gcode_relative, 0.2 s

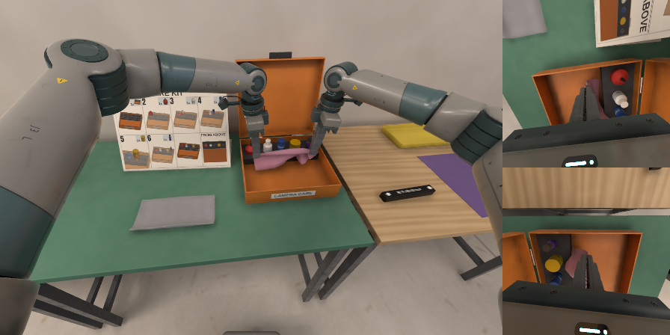R 710 -227 100, 1 8 -100, -100 4 0, 3. L 688 -20 103, 1 -8 -100, 99 11 0, 3. Base. Head 0 44. Camera 139 -1 561, 72 0 -69, 0 -100 0

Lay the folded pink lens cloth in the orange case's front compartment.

T1 G91 G1 X-17.4 Y-1.5 Z-18.3 A0.4 B0.0 C-3.0 S5.7
T2 G91 G1 X-18.1 Y-1.7 Z-18.4 A0.0 B0.0 C0.0 S5.2
